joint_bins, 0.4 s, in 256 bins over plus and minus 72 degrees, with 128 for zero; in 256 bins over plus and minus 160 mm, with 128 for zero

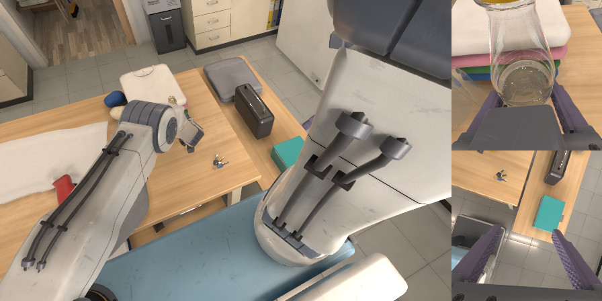R joints 66 -17 143 26 48 85, 446 -363 1286, 35 0 -94, 22 -97 8, 80. L joints -37 87 65 63 -37 -31, 875 -109 936, 82 4 -58, 5 -100 0, 59. Torso joints 933. Camera 224 -30 1661, 50 -23 -83, -42 -91 0

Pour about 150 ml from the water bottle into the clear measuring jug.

128 128 128 128 128 128 255 129 110 147 121 130 137 178 128
